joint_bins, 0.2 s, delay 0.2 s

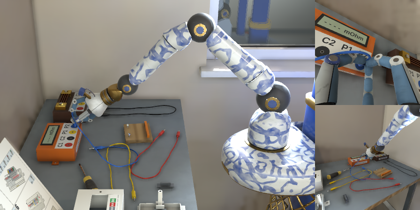R joints 30 44 9 95 -8 -13 90, 717 -256 81, 79 -24 -56, -30 -96 -1, 2, tips 0 -13 133, 3 3 131, -7 7 131. Torso joints 455. Base. Camera 758 1198 833, -22 -87 -44, -97 24 1

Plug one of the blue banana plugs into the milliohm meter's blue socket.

127 124 128 130 129 130 128 0 128 128 128 128 128 128 128 128 128 128 128 128 128
